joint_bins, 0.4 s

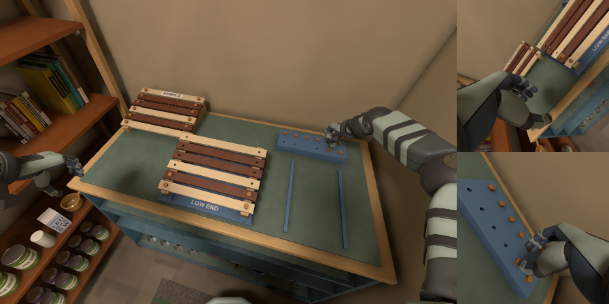R joints 97 39 57 50 36 -7 -64, 680 -391 101, 0 -1 -100, 100 -7 1, 24, tips 13 21 104, 20 57 105, 5 58 105, -8 33 55. L joints 170 17 -46 124 -32 -18 -54, 396 379 257, 1 -1 -100, -94 34 -1, 45, tips 13 -11 104, 18 -68 105, 3 -68 106, -11 -68 102. Torso joints 740. Base. Head 0 49. Camera 133 0 671, 66 0 -75, 0 -100 0

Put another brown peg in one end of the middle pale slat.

104 116 124 93 112 113 130 76 128 128 128 128 128 128 128 128 128 128 128 128 128 128 128 128 128 128 128 142 128 128 128 128 128 128 128 128 128 128 128 128 128 128 128 128 128 128
